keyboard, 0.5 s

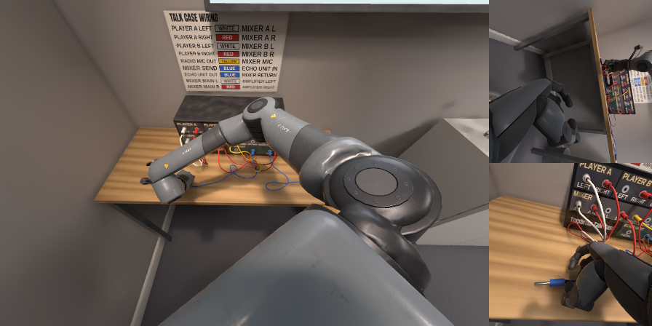R -279 620 354, -37 93 6, 33 7 94, 13, tips 17 26 108, 26 67 109, 6 44 75, -13 41 67. L -137 705 -131, 66 -20 73, 58 -49 -65, 12, tips 17 -26 108, 26 -66 109, 6 -44 75, -13 -40 67. Base. Head -35 52. Camera 1442, 0 79 61, 100 0 0

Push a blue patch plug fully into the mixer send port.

R> a2 f13
